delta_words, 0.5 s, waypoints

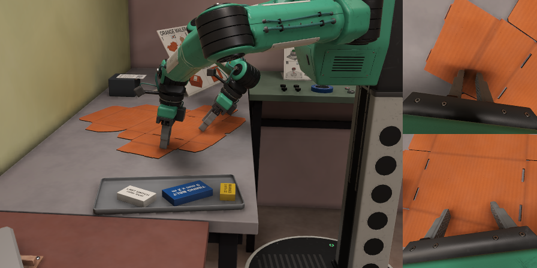R 15 446 1421, -61 79 7, 12 1 99, 80. L -102 448 1237, -15 99 3, 14 -1 99, 23. Base. Camera 465, 0 32 95, 100 -1 0

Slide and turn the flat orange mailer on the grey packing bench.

R left 11 down 4 near 13 tipnear 1 ccw 6 tipleft 4 close 1 L right 12 down 5 near 24 ccw 6 tipright 1 open 1 B500500500
